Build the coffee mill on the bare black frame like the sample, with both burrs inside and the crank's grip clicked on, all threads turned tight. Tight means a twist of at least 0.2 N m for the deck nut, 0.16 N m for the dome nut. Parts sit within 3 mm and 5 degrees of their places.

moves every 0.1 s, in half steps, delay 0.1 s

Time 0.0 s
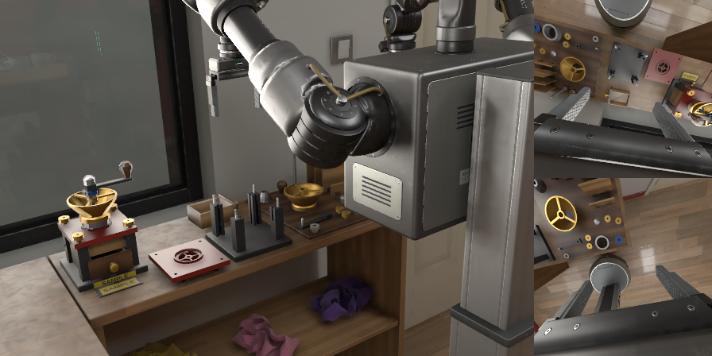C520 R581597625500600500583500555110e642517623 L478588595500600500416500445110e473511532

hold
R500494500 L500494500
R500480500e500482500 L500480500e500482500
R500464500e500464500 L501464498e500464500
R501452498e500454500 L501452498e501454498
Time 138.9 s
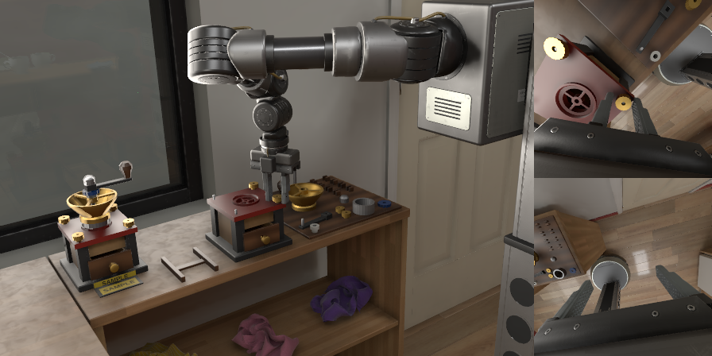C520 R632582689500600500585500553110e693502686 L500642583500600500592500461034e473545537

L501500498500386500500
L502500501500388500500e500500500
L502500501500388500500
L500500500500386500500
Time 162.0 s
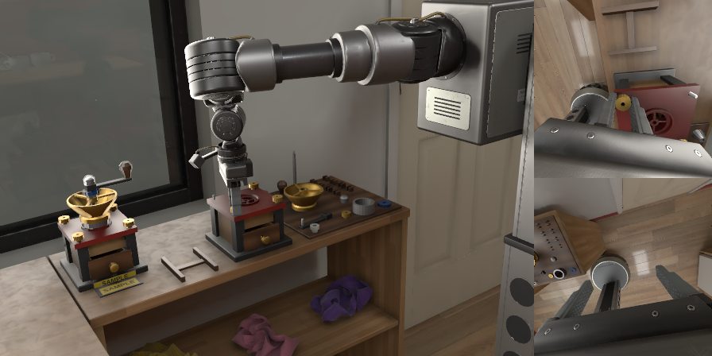C520 R632582689500600500585500553110e693501686 L475642568500600500487500599024e475548513

L503500499500614500500
L503500499500614500500
L503500499500614500500
L501500498500614500500e501494498
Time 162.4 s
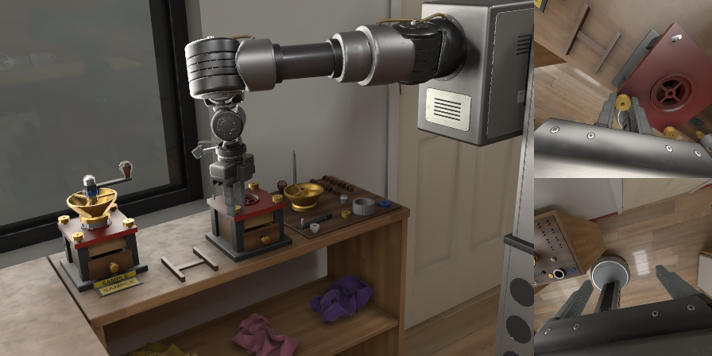C520 R632582689500600500585500553110e693501686 L475642568500600500565500576024e475548513

L501500498500614500500
L501500498500614500500
L501500498500614500500
L501500498500614500500e500494500
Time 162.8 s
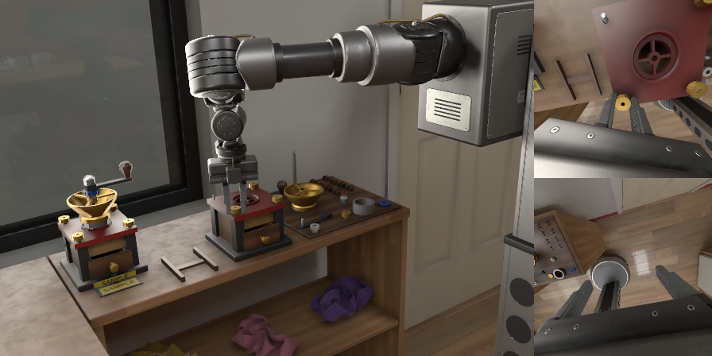C520 R632582690500600500585500553110e693502686 L475642568500600500600500503024e475547513

L501500498500614500500
L501500498500614500500
L501500498500614500500
L501500498500606500510
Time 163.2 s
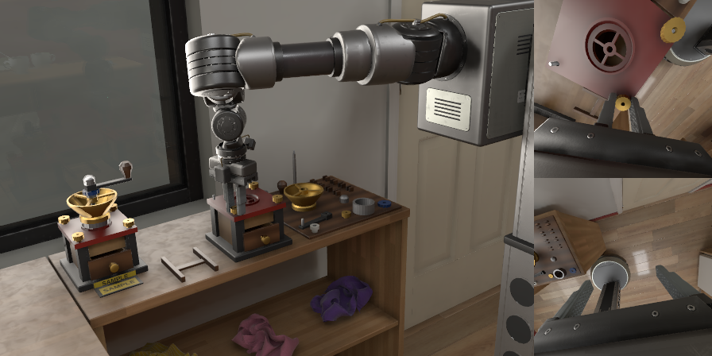C520 R632582690500600500585500553110e693501686 L475642568500600500569500428024e475547514

L501500498500568500500
L501500498500526500500
hold
hold
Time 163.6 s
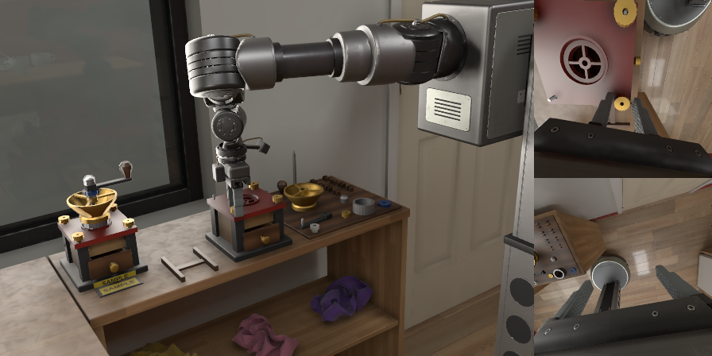C520 R632582689500600500585500553110e693501686 L475642568500600500535500406034e475547513

hold
L499498502500454500500e501494503
L500498500500406500500
L500500500500388500500
L501500498500388500500
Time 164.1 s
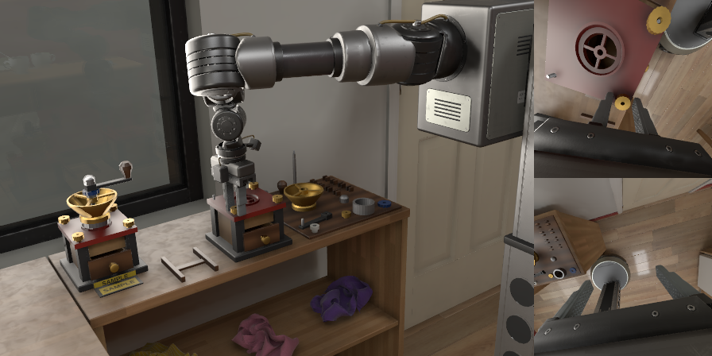C520 R632582689500600500585500553110e693502686 L475642568500600500571500430034e475546513

L500500500500386500500e501498498
L500500500500386500500
L499500502500388500500
L500500500500386500500
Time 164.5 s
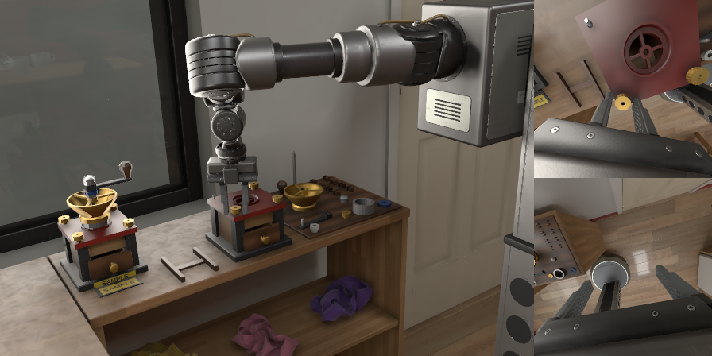C520 R632582689500600500585500553110e693502686 L475642568500600500600500505034e475547513

L500500500500386500500
Re502500501 L501500498500386500500e500498500
L500498500500386500500
L502498501500386500500
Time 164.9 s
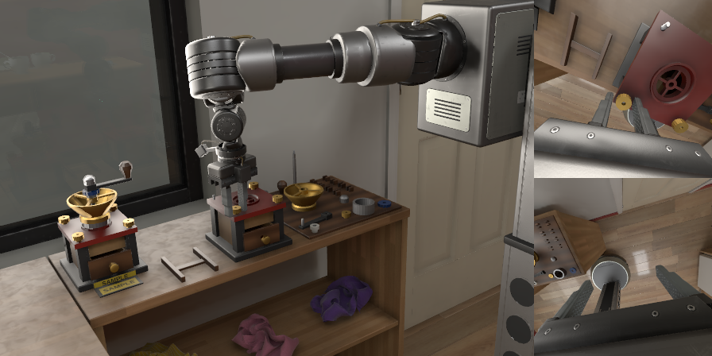C520 R632582689500600500585500553110e693502686 L475642568500600500563500578034e476548513

L500500500500388500500
L500500500500388500500
Re500500500 L501500498500388500500e499498502
L500500500500388500500
